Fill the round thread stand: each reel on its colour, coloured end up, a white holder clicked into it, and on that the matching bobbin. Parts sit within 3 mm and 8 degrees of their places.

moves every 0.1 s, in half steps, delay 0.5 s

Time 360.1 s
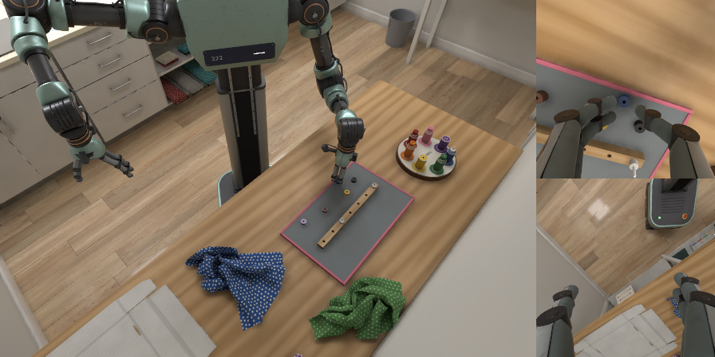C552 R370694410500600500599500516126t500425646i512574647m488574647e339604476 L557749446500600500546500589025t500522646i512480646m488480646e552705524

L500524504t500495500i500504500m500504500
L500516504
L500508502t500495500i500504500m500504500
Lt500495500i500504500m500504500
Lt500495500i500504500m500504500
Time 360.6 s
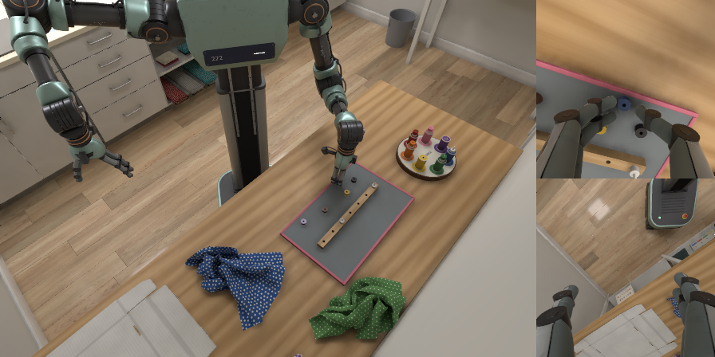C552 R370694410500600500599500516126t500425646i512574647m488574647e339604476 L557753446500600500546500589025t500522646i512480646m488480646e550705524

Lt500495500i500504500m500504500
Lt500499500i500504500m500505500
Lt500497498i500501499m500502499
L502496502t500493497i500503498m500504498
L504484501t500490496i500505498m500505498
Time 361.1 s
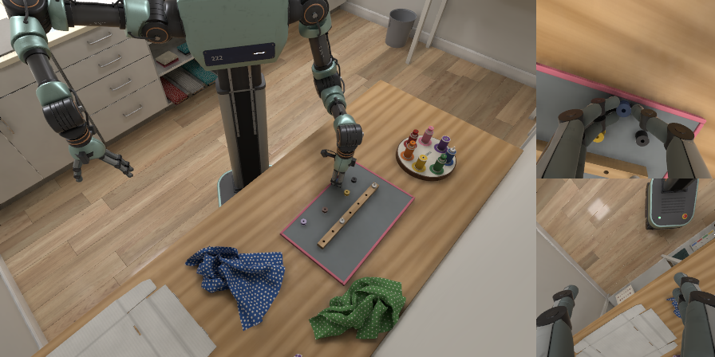C552 R370694410500600500599500516126t500425646i512574647m488574647e339604476 L557755446500600500546500589012t500515646i512485646m488485647e549705525

L518470502m500505498
L542460501i500506498m500506498
L573458501m500507497
L597462500
L613466500
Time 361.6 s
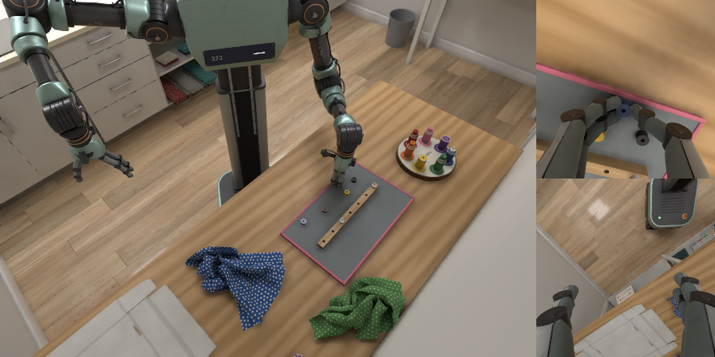C552 R370694410500600500599500516126t500425646i512574647m488574647e339604476 L557753446500600500546500589010t500513645i512486646m488486647e550705525

L615468502
L614472506
L614472508
L614472512
L613472516
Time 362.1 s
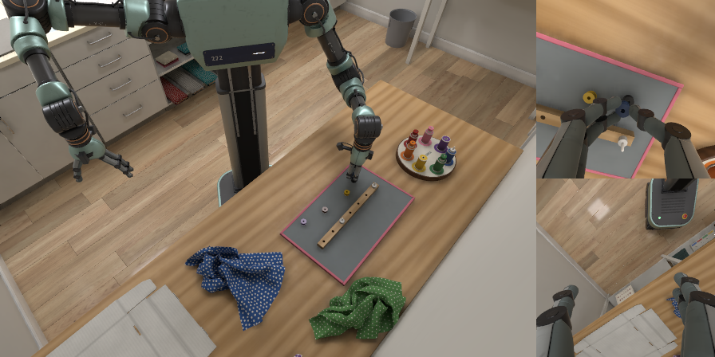C552 R370694410500600500599500516126t500425646i512574647m488574647e339604476 L576745446500600500546500589009t500512645i512486646m488486646e572695525

L611474521
L612474525
L612472529
L609472531
L607474535
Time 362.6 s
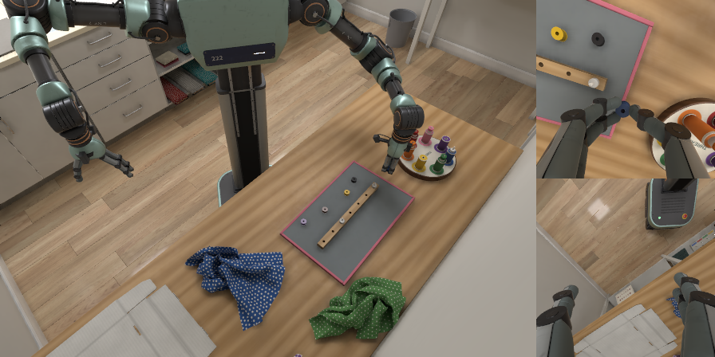C552 R370694410500600500599500516126t500425646i512574647m488574647e338604476 L605738448500600500546500589009t500512645i512486646m488486646e592675526

L605476537
L606478541
L600480540
L589484539
L573486533500500498500
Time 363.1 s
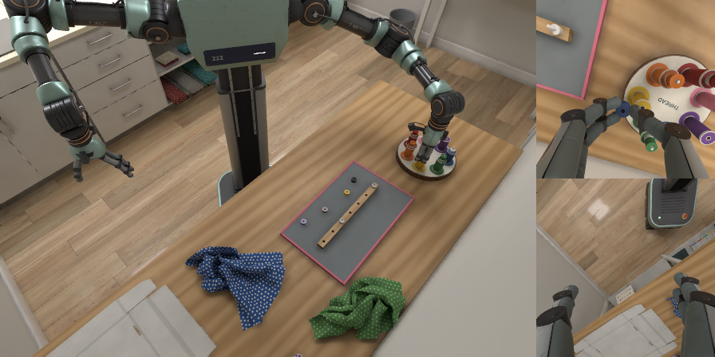C552 R370694410500600500599500516126t500425646i512574647m488574647e338604476 L637731456499600500546500589009t500512645i512486646m488486646e601661526

L554490526
L534492516
L517494510
hold
hold
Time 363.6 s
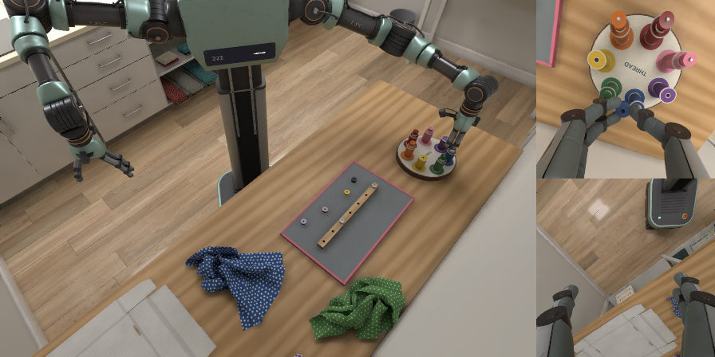C552 R370694410500600500599500516126t500425646i512574647m488574647e338604476 L660727465499600499546501589009t500512645i512486646m488486646e602659520

hold
hold
hold
L496498502
hold
hold
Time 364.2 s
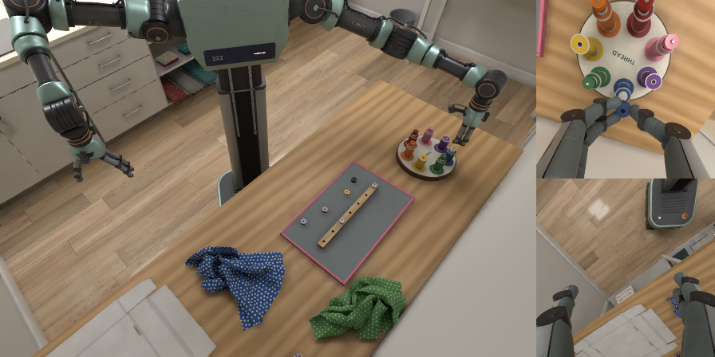C552 R370694410500600500599500516126t500425646i512574647m488574647e339604476 L664726467500600500546500589009t500512645i512486646m488486646e602658516

hold
L496508500
L496518499
L496524500
L500522502
L500520502
L498516500
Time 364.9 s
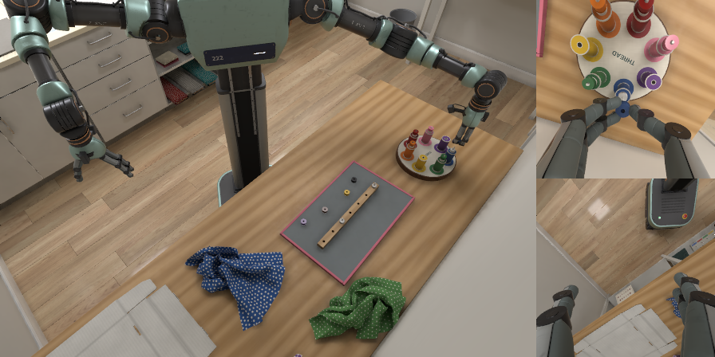C552 R370694410500600500599500516126t500425646i512574647m488574647e339604476 L664726467500600500546500589009t500512645i512486646m488486646e602659517

L498510502
hold
L498498502
hold
L498498502
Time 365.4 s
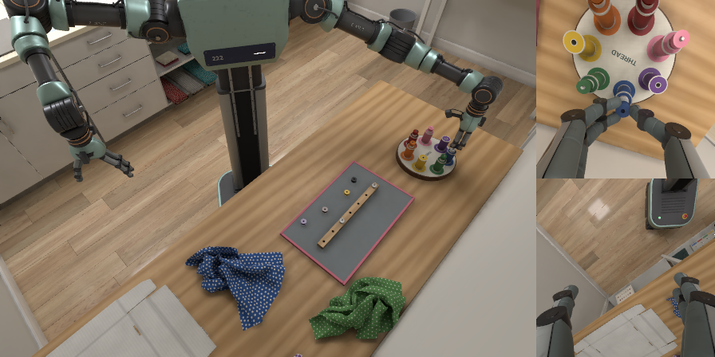C552 R370694410500600500599500516126t500425646i512574647m488574647e339604476 L663732467500600500546500589009t500512645i512486646m488486646e600662514

L498504502
L498512502
L498512502
L500508502t500495498i500505498m500505498
Lt500498499i500502499m500502499
L498500502t500501500i500499500m500499500
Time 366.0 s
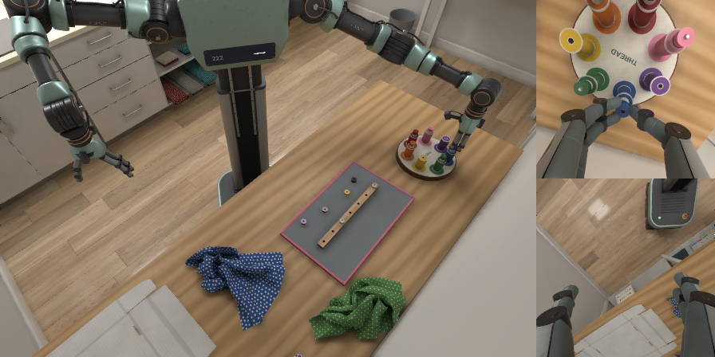C552 R370694410500600500599500516126t500425646i512574647m488574647e339604476 L663734467500600500546500589009t500512645i512486646m488486646e600662513

Lt500502500i500497500m500498500
Lt500503500i500496500m500497500
Li500497500m500497500
hold
Lt500502500i500501500m500499500
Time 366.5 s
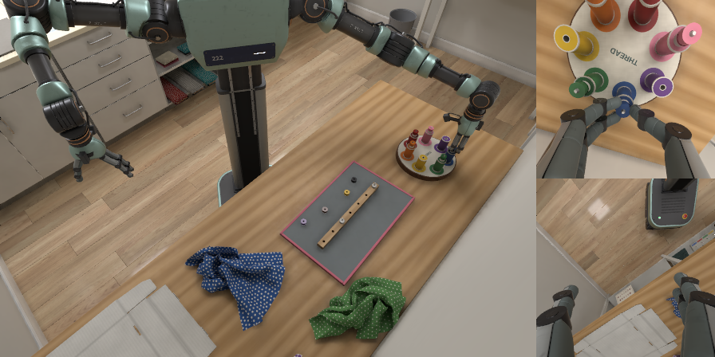C552 R370694410500600500599500516126t500425646i512574647m488574647e339604476 L663736467500600500546500589012t500514645i512486646m488485646e599663512

L498496502t500505500i500497500m500497500
L498488502
L498480502
L498470502496500502500
L498462502491500505500t500499500
L500468504489500505500t500496499i500502500m500502500
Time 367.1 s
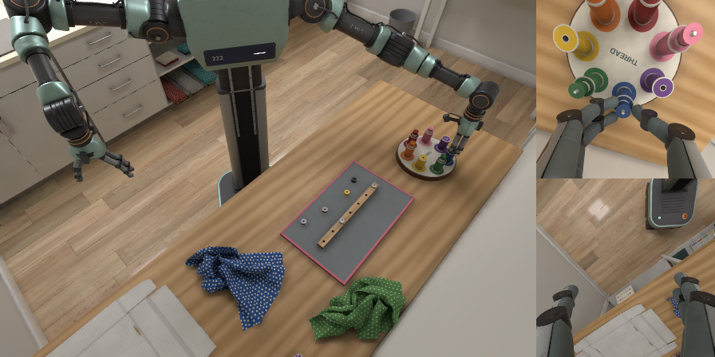C552 R370694410500600500599500516126t500425646i512574647m488574647e339604476 L663736467500600500546500589019t500518645i512483646m488482646e599663512

L500476504491500505500t500499500i500501500m500501500
L498488502t500497499i500502500m500502500
Lt500501500i500500501m500500501
hold
hold
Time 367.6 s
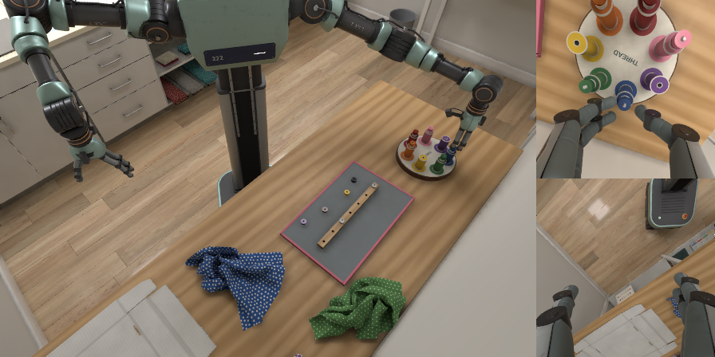C552 R370694410500600500599500516126t500425646i512574647m488574647e338604476 L663729467497600494546506589022t500519645i512480646m488480646e602659517

B499500500
L498498502498500500500 B491502500
B477504500
L499496508 B465507499
B464507499
B474505499
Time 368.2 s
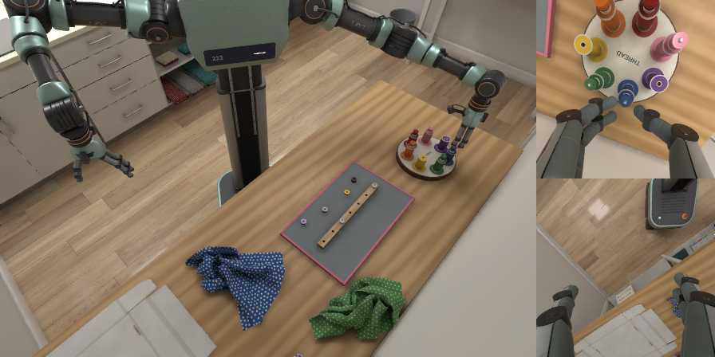C552 R370694410500600500599500516126t500425646i512574647m488574647e338604476 L663728467496600493546508589022t500520645i512480647m488481647e602658517

hold
hold
hold
hold
hold
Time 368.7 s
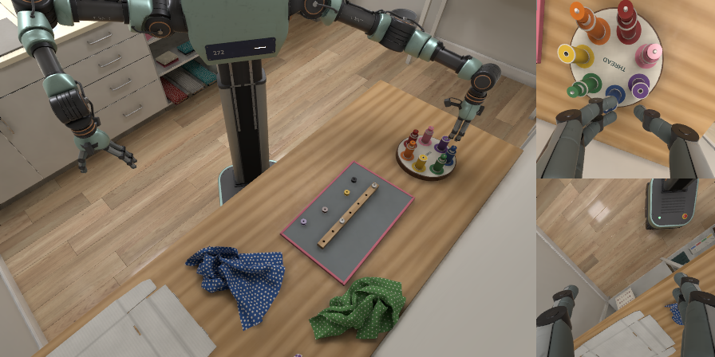C552 R370693426500600499599500515126t500425646i512574647m488574647e338605491 L664728483496600492546509588022t500520645i512480647m488481647e603658532

hold
hold
hold
hold
hold
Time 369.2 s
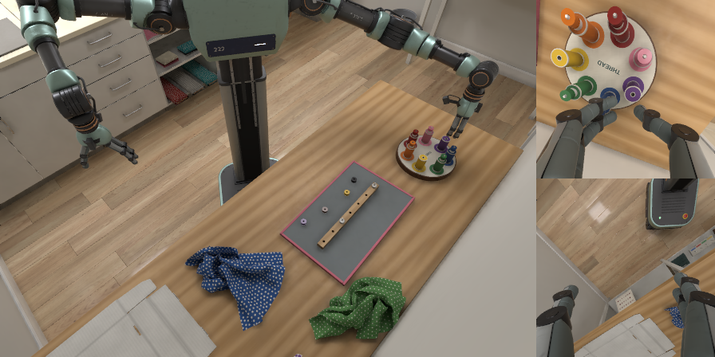C552 R370695422500600501599500515126t500425646i512574647m488574647e339604490 L663729479496600493546508589022t500520645i512481647m488481647e602658531

L494498497500492500500
L484496498500484500500
L469496490500478500500
L453498480500476500500
L435502466500472500500
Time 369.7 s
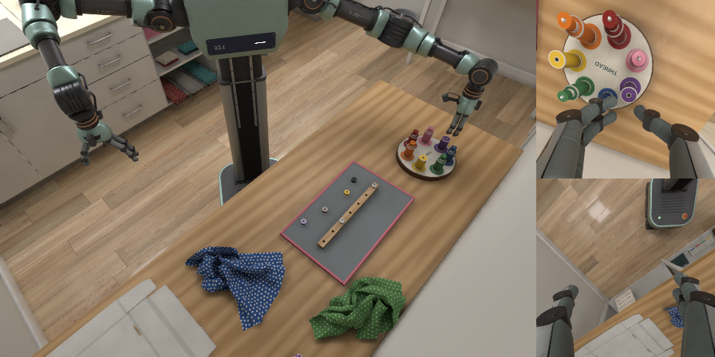C552 R370694424500600500599500515126t500425646i512574647m488574647e339603490 L664728481496600492546508589022t500520645i512481647m488481647e602658532

L424504459500468500500
L416504456498464500500
L416502458498464500500
L416500458498462502500
L416502456500460502500
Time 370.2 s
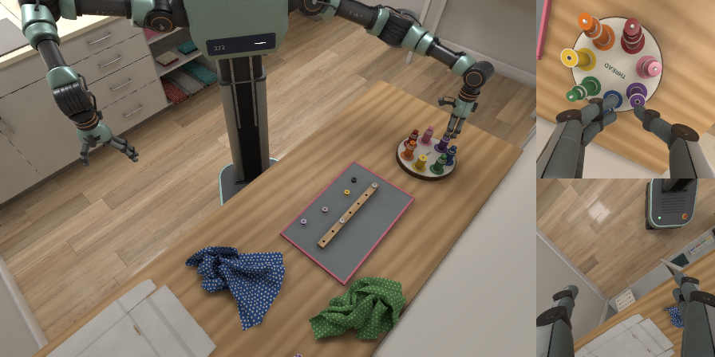C552 R370694425500600500599500515126t500425646i512574647m488574647e339604490 L657728477498600492531508595022t500520645i512481647m488481647e603657538

L414506454500458502500
L416510454500460500500
L420516455500460500500
L418522456498460500500
L418524458498462500500
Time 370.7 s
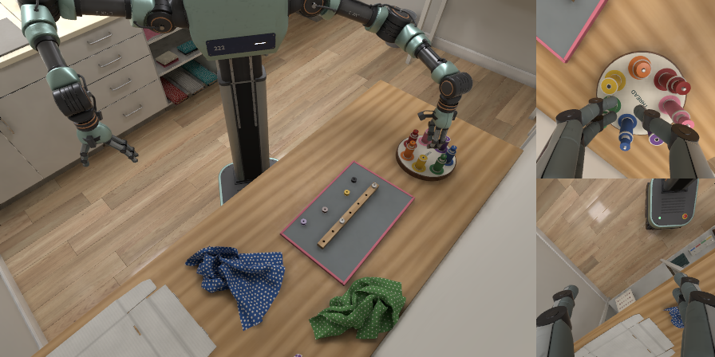C552 R370694424500600500599500515126t500425646i512574647m488574647e339604490 L636730465500600492499508600022t500520645i512481647m488481647e601660541

L418524458500462500500
L420524457500464500500
L420524455500466500500
L427522461500470500500
L435518466500474500500
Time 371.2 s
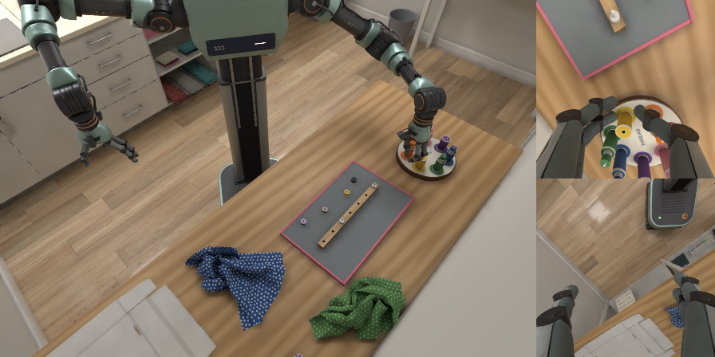C552 R370694424500600500599500515126t500425646i512574647m488574647e339604490 L614734453503600492464509593022t500520645i512481647m488481647e591678534

R500498504 L446516472500476500500
L459512481500480500500
L472508487
L483504494
L494500497
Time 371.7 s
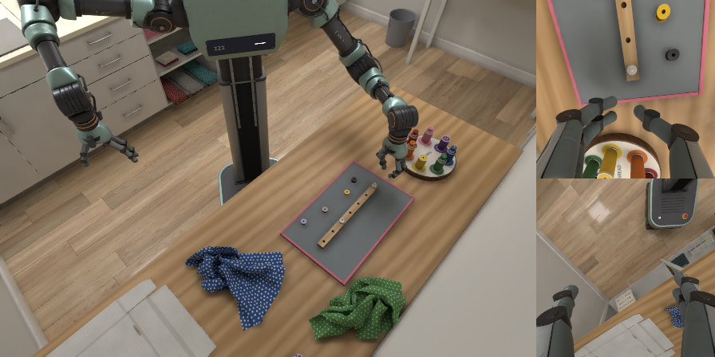C552 R370694424500600500599500515126t500425646i512574647m488574647e339604490 L593741440505600494437508577022t500520645i512481647m488481647e574692522

L498500500
hold
hold
hold
hold
